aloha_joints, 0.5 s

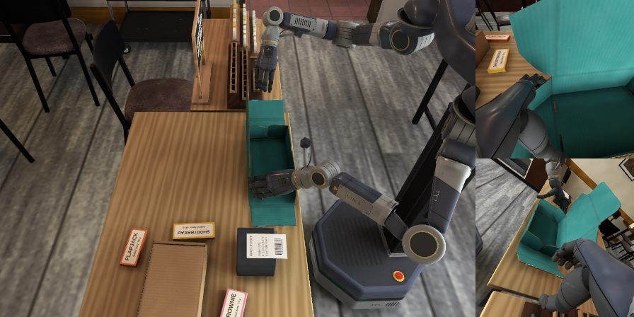R joints 58 64 -62 67 96 -94 -73, 505 -308 952, 1 9 -100, 21 97 9, 62, tips 15 8 124, 21 85 125, 4 85 125, -12 85 122, -28 87 110. L joints 55 54 -100 97 38 -42 74, 516 75 855, 1 -58 -81, -99 -13 8, 96, tips 15 37 106, 21 -129 107, 4 -131 108, -13 -131 104, -31 -125 83. Torso joints 588. Base. Camera 667 824 1843, -2 -65 -76, -100 3 0
[0.963, 0.938, -1.751, 1.690, 0.658, -0.727, 1.298, 1.00, 0.015, 0.037, 0.106, 0.021, -0.129, 0.107, 0.004, -0.131, 0.108, -0.013, -0.131, 0.104, -0.031, -0.125, 0.083, 1.019, 1.121, -1.075, 1.174, 1.674, -1.635, -1.281, 0.65, 0.015, 0.008, 0.124, 0.021, 0.085, 0.125, 0.004, 0.085, 0.125, -0.012, 0.085, 0.122, -0.028, 0.087, 0.110, 0.588, 0.000, 0.000, 0.000]

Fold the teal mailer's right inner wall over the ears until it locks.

[0.977, 0.894, -1.767, 1.676, 0.570, -0.696, 1.308, 1.00, 0.004, 0.030, 0.110, 0.022, -0.127, 0.109, 0.004, -0.131, 0.108, -0.013, -0.131, 0.104, -0.031, -0.126, 0.083, 1.007, 1.129, -1.071, 1.134, 1.680, -1.651, -1.340, 0.64, 0.015, 0.009, 0.124, 0.021, 0.085, 0.125, 0.004, 0.086, 0.125, -0.012, 0.085, 0.122, -0.028, 0.087, 0.110, 0.587, 0.000, 0.000, 0.000]
